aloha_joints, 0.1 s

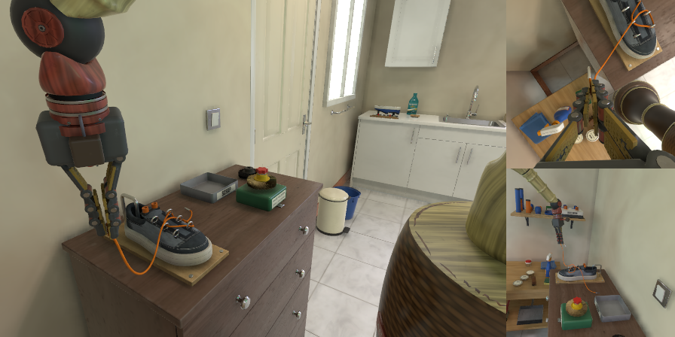R joints -10 15 34 82 -15 44 -110, 654 61 212, 12 -16 -98, -77 -64 1, 3. Torso joints 418. Base. Camera 354 389 440, 18 -92 -33, -98 -20 1
[-0.175, 0.266, 0.594, 1.431, -0.255, 0.774, -1.919, 0.02, 0.418, 0.000, 0.000, 0.000]

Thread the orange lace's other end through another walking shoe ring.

[-0.177, 0.212, 0.726, 1.498, -0.601, 0.605, -1.608, 0.00, 0.418, 0.000, 0.000, 0.000]
